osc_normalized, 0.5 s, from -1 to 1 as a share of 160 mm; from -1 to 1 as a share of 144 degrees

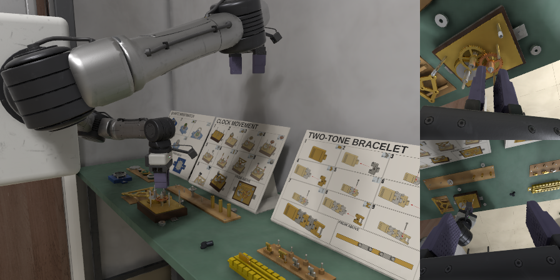R 606 22 452, 0 0 -100, 0 -100 0, 94. L 394 184 103, 0 0 -100, -64 -77 0, 15. Base. Camera -39 -776 424, 53 83 -17, 84 -54 -2

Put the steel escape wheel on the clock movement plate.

[0.000, 0.000, 0.000, 0.000, 0.000, 0.000, -1.00, 0.476, 0.208, 0.007, 0.000, 0.000, -0.036, 0.45, 0.000, 0.000, 0.000]
